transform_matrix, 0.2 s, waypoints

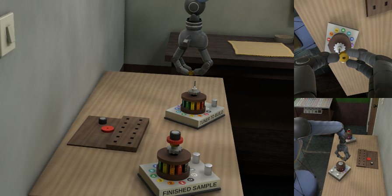R 661 -192 188, -3 -8 -100, 89 -45 1, 15, tips 0 -20 158, 15 18 160, -15 19 160. Base. Camera 789 1602 718, 2 -94 -33, -100 -3 4
matrix: 0.448 0.894 -0.028 0.661 0.890 -0.449 -0.078 -0.192 -0.082 0.010 -0.997 0.188; gripper: 0.015; thumb: 0.000 -0.020 0.158; index: 0.015 0.018 0.160; middle: -0.015 0.019 0.160
base: 0.000 0.000 0.000

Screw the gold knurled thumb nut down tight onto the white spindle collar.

matrix: 0.423 0.906 -0.033 0.643 0.902 -0.424 -0.078 -0.194 -0.085 0.003 -0.996 0.176; gripper: 0.001; thumb: 0.000 -0.014 0.155; index: 0.015 0.013 0.157; middle: -0.015 0.011 0.157
base: 0.000 0.000 -0.001
